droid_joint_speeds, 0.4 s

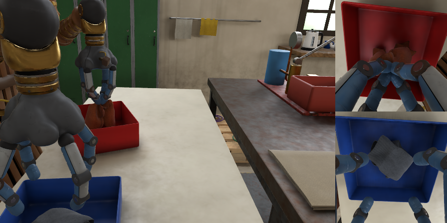R joints 28 4 4 102 0 -107 -94, 493 -498 140, 0 0 -100, 47 89 0, 110, tips 0 -65 179, 65 0 179, 0 65 179, -65 0 179. L joints -26 -3 -15 112 -1 -106 123, 405 -50 151, 3 -3 -100, -14 -99 2, 0, tips 0 10 178, 11 2 179, 0 -9 178, -10 -1 177. Torso joints 610. Camera 740 -857 442, -11 92 -36, 99 13 3

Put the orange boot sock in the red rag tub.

[0.00, 0.00, 0.00, 0.00, 0.00, 0.00, 0.00, 0.44, 0.000, 0.000, 0.000, 0.000, 0.000, 0.000, 0.000, 0.000, 0.000, 0.000, 0.000, 0.000, 0.01, 0.01, -0.01, -0.43, 0.00, 0.33, 0.00, 1.00, 0.000, 0.000, 0.000, 0.000, 0.000, 0.000, 0.000, 0.000, 0.000, 0.000, 0.000, 0.000, 0.000]
